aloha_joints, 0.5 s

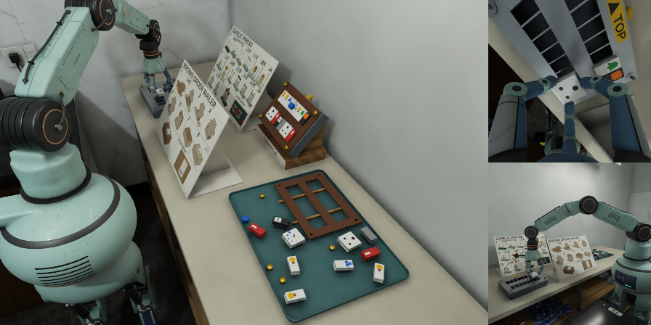R joints 28 57 62 2 57 112, 570 -312 85, 0 0 -100, -78 -63 0, 44, tips 0 -31 146, 23 13 145, -28 16 146. Torso joints 317. Base. Camera -795 -256 792, 73 -23 -64, -30 -95 0
[0.493, 1.000, 1.077, 0.038, 0.997, 1.949, 0.31, 0.000, -0.031, 0.146, 0.023, 0.013, 0.145, -0.028, 0.016, 0.146, 0.317, 0.000, 0.000, 0.000]

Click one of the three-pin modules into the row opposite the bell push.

[0.497, 1.017, 1.064, 0.048, 0.992, 1.931, 0.20, -0.001, -0.017, 0.141, 0.017, 0.008, 0.143, -0.012, 0.001, 0.138, 0.317, 0.000, 0.000, 0.000]
